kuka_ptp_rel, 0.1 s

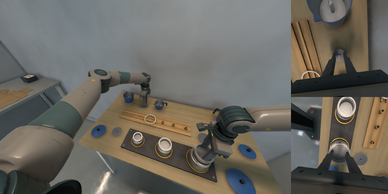R joints 108 45 -119 140 -95 70 5, 409 -206 126, 0 0 -100, 100 -5 0, 51. L joints 89 20 -112 56 -78 70 -58, 769 199 31, 0 0 -100, 100 -5 0, 33. Torso joints 755. Base. Camera 140 22 641, 75 21 -63, 26 -96 0

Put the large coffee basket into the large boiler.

R: PTP_REL {A1 -0.25, A2 -0.03, A3 -0.09, A4 -0.04, A5 -0.33, A6 -0.06, A7 0.08}
R: GRIP(54.2)
L: PTP_REL {A1 -0.20, A2 -0.07, A3 0.00, A4 -0.21, A5 -0.05, A6 -0.12, A7 -0.11}
